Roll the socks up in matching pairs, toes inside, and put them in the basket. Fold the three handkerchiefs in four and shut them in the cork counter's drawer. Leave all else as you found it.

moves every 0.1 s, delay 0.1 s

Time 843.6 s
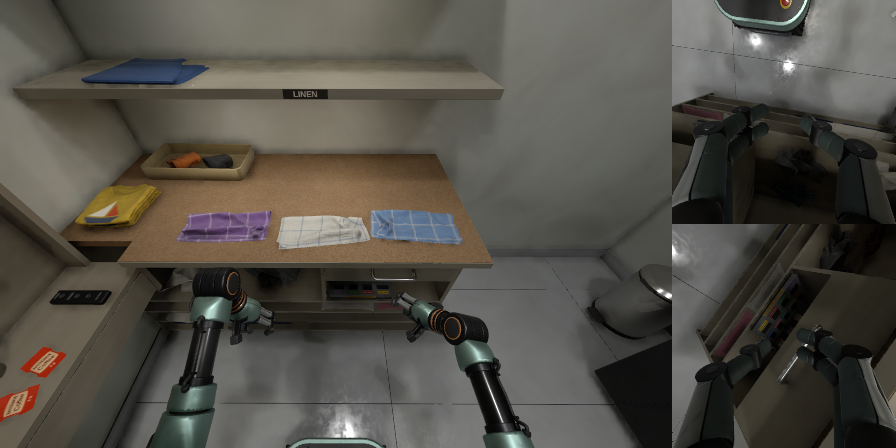C545 R550686346466571562441433545028t500477645i512522646m488522647e570634231 L445675325514599501401514493034t500526645i512475647m488475647e436635247 E500545

R504505520509511512500
R504505519508511512500
R504505520508511512500
R503505520508511512500
R503505520508511512500
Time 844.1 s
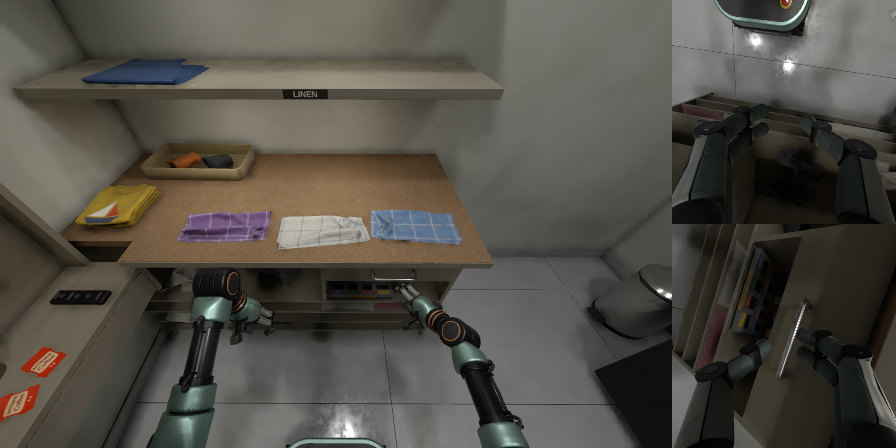C545 R552689359467551579469415542028t500477645i512522646m488522647e569635237 L445675325514599501401514493034t500526645i512475647m488475647e436635247 E500545

R503504519508511512500
R503505518508510511500
R503504512505508507500
R502501505502504503500
hold
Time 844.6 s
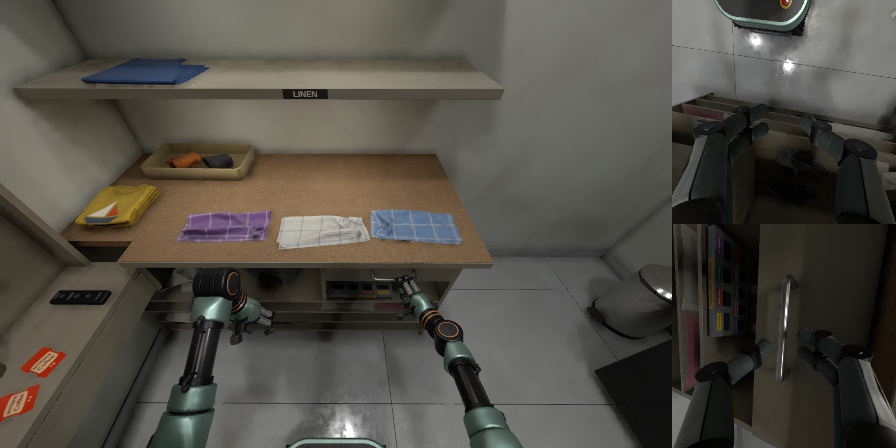C545 R554691367472538588489407536028t500477645i512522646m488522647e567635243 L445675325514599501401514493034t500526645i512475647m488475647e436635247 E500545

hold
R498500503
R497502506
R497503508
R497503508
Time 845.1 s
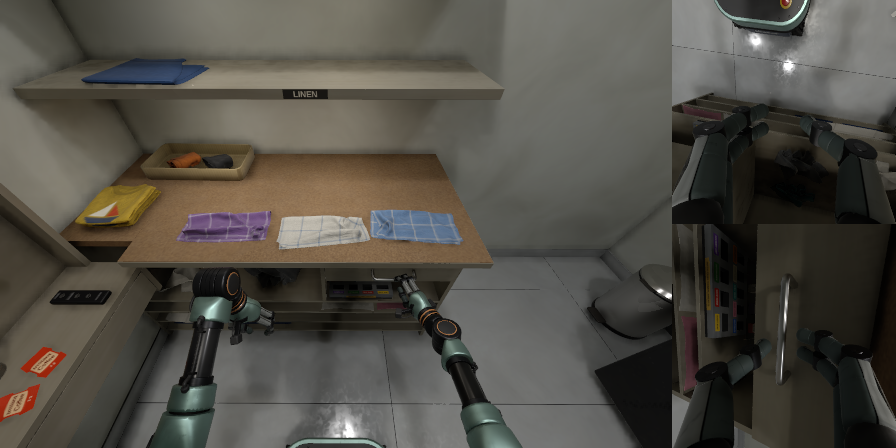C545 R554691369472537589489407536028t500477645i512522646m488522647e566635245 L445675325514599501401514493034t500526645i512475647m488475647e436635247 E500545

R497502508
R497503508
R497503508
R497503509
R497503508
